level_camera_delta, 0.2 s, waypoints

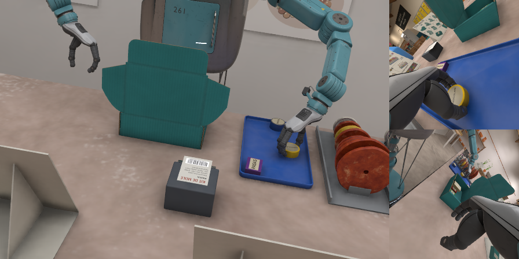R -297 605 1400, -7 98 -19, 94 0 -34, 54, tips 15 12 124, 21 81 125, 4 81 125. L 384 724 1211, 0 100 0, 80 0 60, 51, tips 15 -14 124, 21 -80 125, 4 -81 125. Base. Camera 747, 6 50 87, 99 -12 0

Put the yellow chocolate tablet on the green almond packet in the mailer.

Rt500500500i500500500m500500500 L500499500500500500484t501480497i499514499m501509499 B500500500
